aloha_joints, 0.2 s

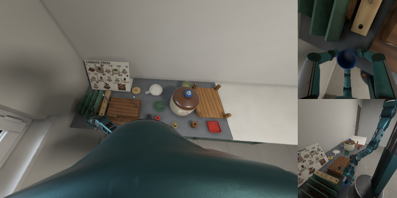R joints -49 14 69 33 -28 136, 391 404 60, 19 28 -94, -32 -89 -33, 49, tips 0 -33 152, 28 16 153, -29 17 153. Torso joints 813. Base. Camera 96 -7 891, 49 -6 -87, -11 -99 0
[-0.849, 0.236, 1.201, 0.574, -0.489, 2.371, 0.33, 0.000, -0.033, 0.152, 0.028, 0.016, 0.153, -0.029, 0.017, 0.153, 0.813, 0.000, 0.000, 0.000]

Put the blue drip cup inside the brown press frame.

[-0.807, 0.127, 1.379, 0.498, -0.543, 2.460, 0.23, 0.000, -0.028, 0.151, 0.021, 0.012, 0.150, -0.022, 0.012, 0.150, 0.813, 0.000, 0.000, 0.000]
